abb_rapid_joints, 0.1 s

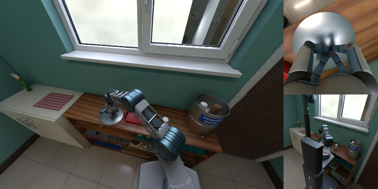R joints -22 -33 55 69 -1 41 42, 530 520 38, 13 21 -97, 96 22 18, 22, tips 0 -21 154, 20 0 155, 0 20 155, -20 0 154. Torso joints 590. Base. Camera 23 173 769, 73 8 -67, 11 -99 0
MoveAbsJ [-21.8,-33.1,54.9,69.5,-1.1,41.4,42.0], vmax, fine, tool0;
g_MoveTo 22.2;
Set_thumb [0.0,-21.4,154.0];
Set_index [20.2,0.0,154.9];
Set_middle [0.0,19.8,154.9];
Set_ring [-20.3,0.0,154.3];
Set_torso [590.4];
Set_base [0.0,0.0,0.0];

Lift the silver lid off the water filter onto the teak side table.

MoveAbsJ [-21.8,-33.1,54.9,69.6,-1.1,41.3,42.0], vmax, fine, tool0;
g_MoveTo 7.1;
Set_thumb [0.0,-16.4,152.0];
Set_index [11.2,-1.0,150.8];
Set_middle [0.0,12.8,151.9];
Set_ring [-12.2,-1.0,150.3];
Set_base [0.2,0.0,0.0];
